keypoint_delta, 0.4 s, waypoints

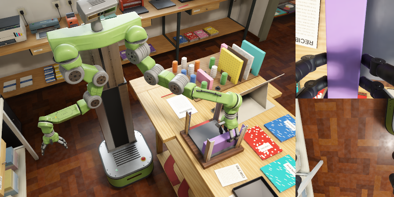R -697 1264 835, -11 99 -8, 91 14 40, 126, tips 18 -74 147, 18 74 147, -18 74 147, -18 -74 147. L 394 1067 752, 7 99 -16, -40 17 90, 40, tips 18 28 145, 18 -28 145, -18 -28 146, -18 28 146. Base. Camera 2070, -4 70 71, 100 6 0

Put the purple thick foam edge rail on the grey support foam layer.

R500500501t500500500i500500500m500500500r500500500 L501502496506497487495501512t500495499i500506498m500505499r500492498 B500500500
